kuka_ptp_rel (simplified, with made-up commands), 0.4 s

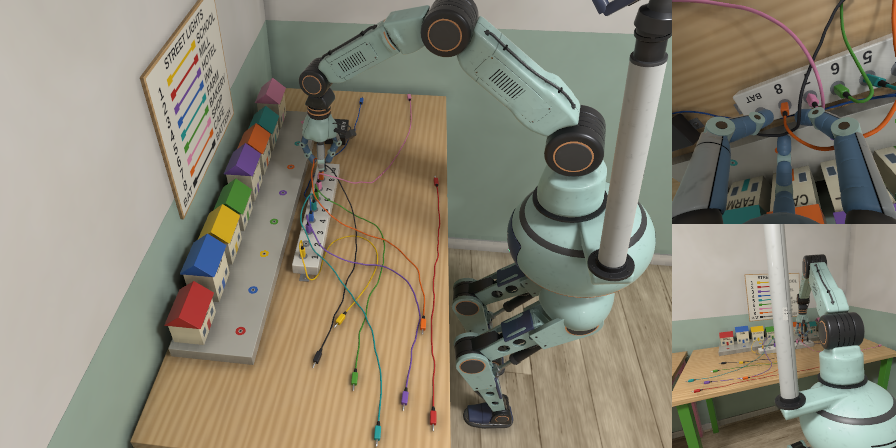R joints 13 37 79 3 53 -54, 553 -129 852, 1 0 -100, 76 64 1, 29, tips 0 -22 146, 20 12 146, -19 12 146. Torso joints 211. Base. Camera 329 1078 1790, 11 -71 -69, -99 -13 -2

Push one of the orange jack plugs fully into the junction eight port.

PTP_REL {A1 0.11, A2 -3.34, A3 -1.65, A4 -0.14, A5 5.03, A6 0.17}
GRIP(28.7)
SET_index({index_x -1.0, index_y -0.3, index_z -0.7})
